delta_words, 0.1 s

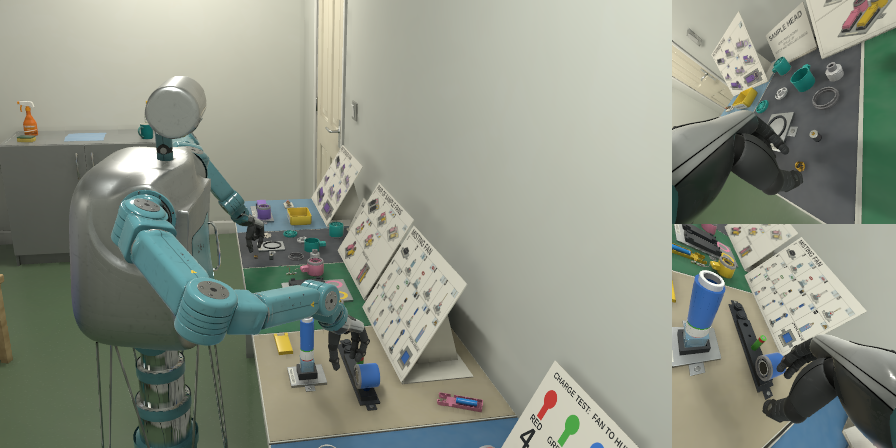R 38 787 1293, 0 100 0, 71 0 70, 44, tips 15 17 124, 23 76 125, 6 76 125. L -275 872 2192, 1 100 0, -50 0 -87, 18, tips 15 -24 125, 15 -70 125, 6 -43 74. Base. Camera 920, 1 34 94, 100 -2 0

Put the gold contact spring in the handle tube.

R right 0 open 1t500500500i500501500m500499500 L down 1 tipaway 0 close 1t500500500i500500500m500500500
